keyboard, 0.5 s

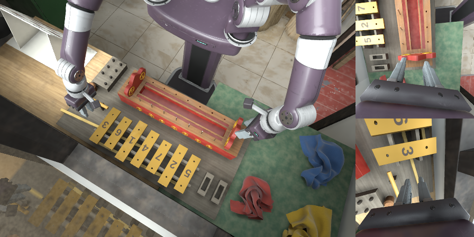R -319 771 317, -9 98 -18, -49 -21 -85, 21. L 265 681 221, -24 96 13, 69 7 72, 45. Base. Camera 1675, 4 93 35, 100 -5 0

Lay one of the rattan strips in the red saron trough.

R> a2 f17
